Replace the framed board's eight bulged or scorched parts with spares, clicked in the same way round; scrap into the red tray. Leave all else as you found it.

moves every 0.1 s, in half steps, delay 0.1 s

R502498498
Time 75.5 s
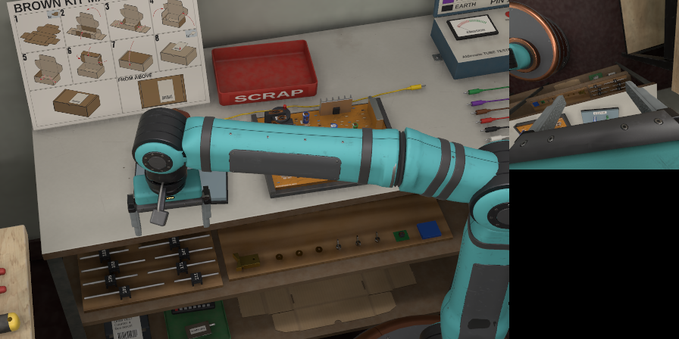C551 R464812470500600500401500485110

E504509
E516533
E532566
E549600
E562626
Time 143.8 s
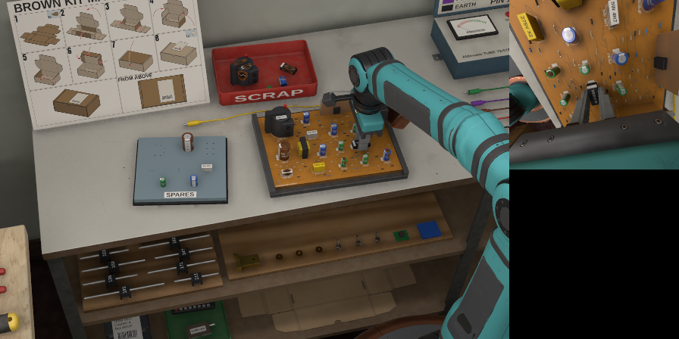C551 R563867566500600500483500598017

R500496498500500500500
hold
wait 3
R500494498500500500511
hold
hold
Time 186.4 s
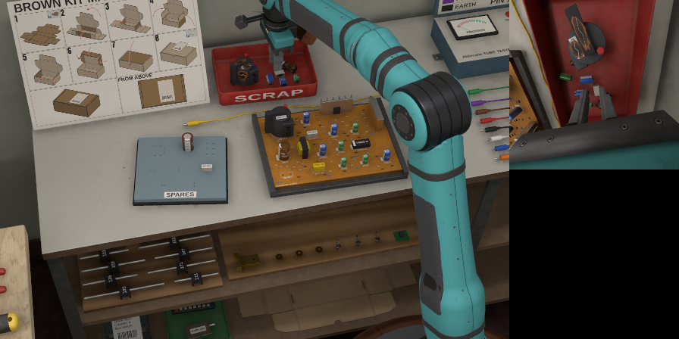C551 R514861624500600500470500595020

R454486363500514500500
R448498361500514500500
R443500361500514500500
R440500363500514500500
R435500364498514502500
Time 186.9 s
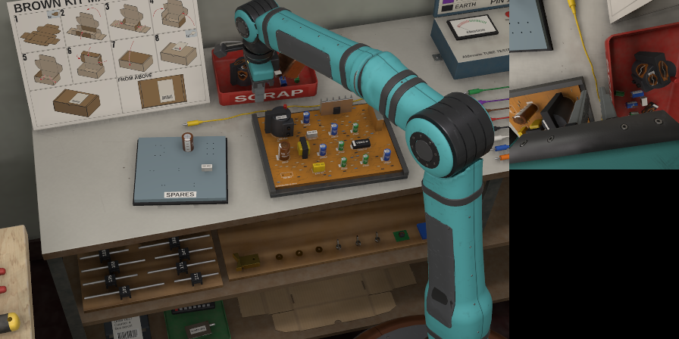C551 R503858593500600501480499598020

R429498367498514502500
R426498370498514502500
R421500372500514500500
R423502382500514500500
R429506397498512500500
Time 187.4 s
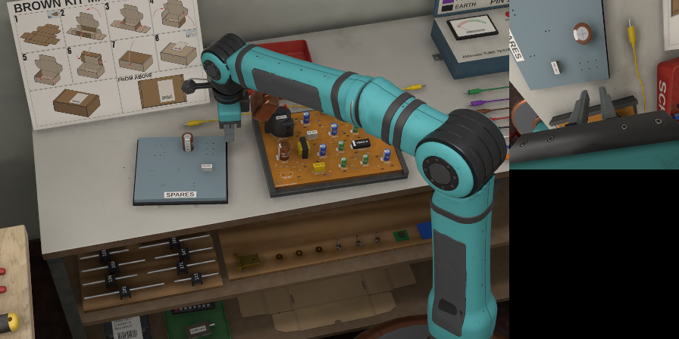C551 R486859563500600501492499600020

R445510424498508502500
R462518450498506502500
R481518473
hold
hold
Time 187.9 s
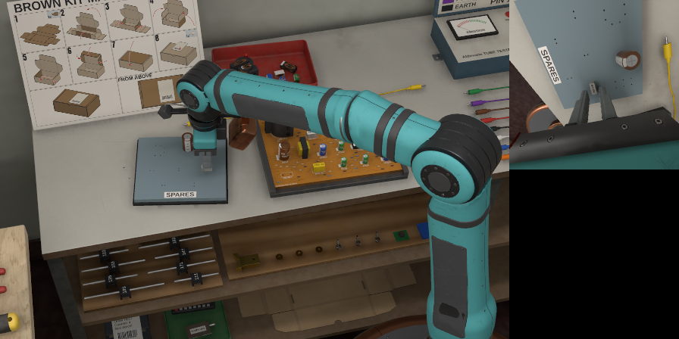C551 R476862549500600500498500600020

hold
R500510500
R500524500
R500528498
R502522498
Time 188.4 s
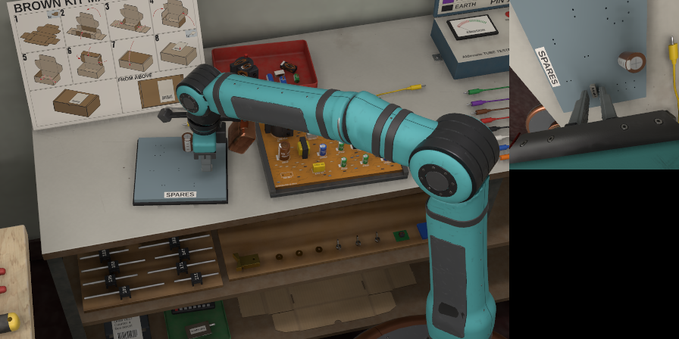C551 R475866549500600500498500600020

R502510498
hold
hold
hold
R502496498500500500480
hold
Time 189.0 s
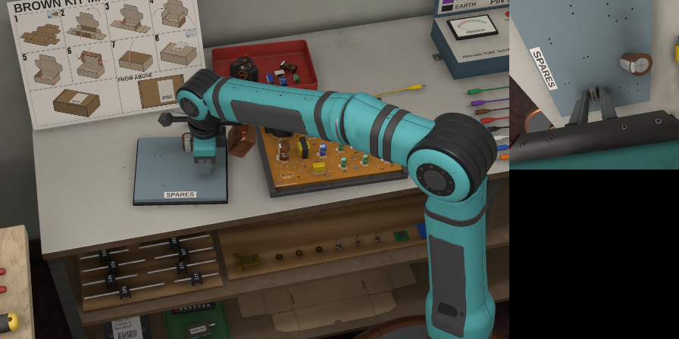C551 R475868549500600500498500600020

hold
hold
R502490498
R504474498
R526464497500498500500
R564466493500494500500
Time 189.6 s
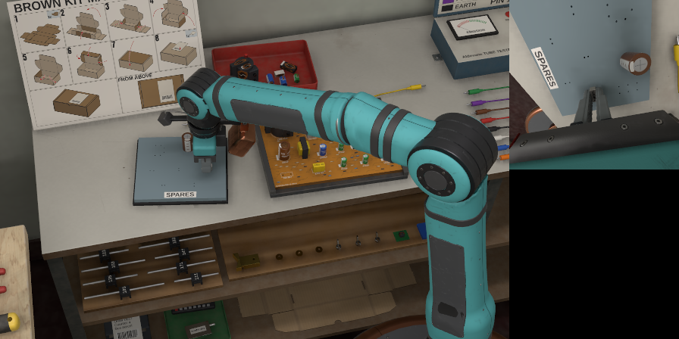C551 R475866549500600500498500600009

R600474491500490500500
R621482486500488500500
R627486485502488500500
R627490485502488500500
R618492487500488498500
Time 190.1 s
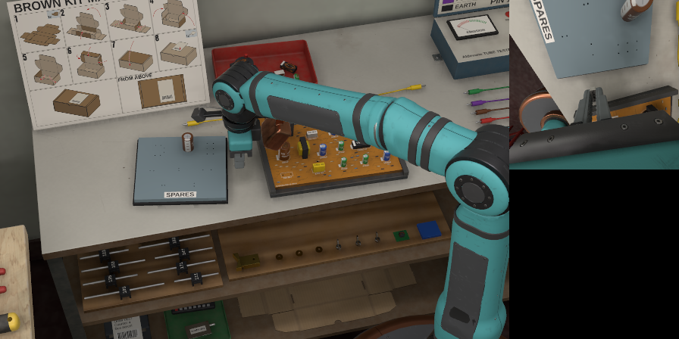C551 R496861547499600500491500600009

R602492490500490498500
R578494492500492498500
R555494494
R533496495
R517496497
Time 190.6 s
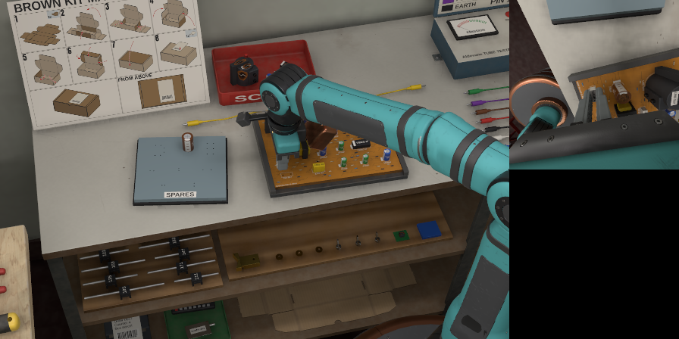C551 R518860545499600500483500599009

R507496497500498500500
hold
hold
R500498498
R500504498
